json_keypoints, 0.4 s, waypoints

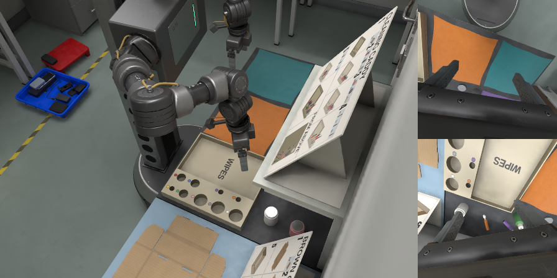R 465 -333 183, 10 -7 -99, -45 89 -11, 103. L 315 40 214, 0 0 -100, 0 100 0, 110. Base. Camera 735 -1026 1253, -29 53 -80, 92 39 -8
{"right": {"points": [452.4, -325.5, 301.8, 492.3, -388.0, 189.1, 437.1, -278.8, 176.2]}, "left": {"points": [314.6, 40.3, 334.4, 314.5, 105.3, 214.4, 314.7, -24.7, 214.4]}, "base": [0.0, 0.0, 0.000]}

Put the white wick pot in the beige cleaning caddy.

{"right": {"points": [442.6, -336.5, 287.4, 508.1, -386.3, 181.4, 421.9, -306.0, 158.4]}, "left": {"points": [314.4, 40.3, 334.5, 314.3, 105.3, 214.6, 314.6, -24.7, 214.5]}}
